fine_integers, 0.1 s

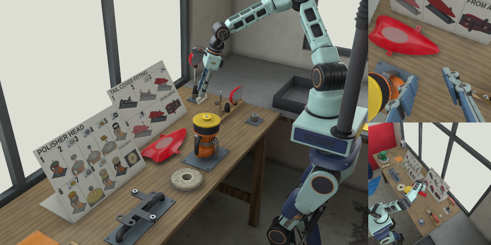R 563 53 245, 23 16 -96, 59 -81 0, 50. Base. Camera -304 1548 1093, 47 -72 -51, -84 -54 -1
56302,5318,24519,-28802,-9334,-4131,4993,0,0,0

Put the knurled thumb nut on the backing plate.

58780,850,23219,-28589,-10394,-3611,4994,-3,3,0
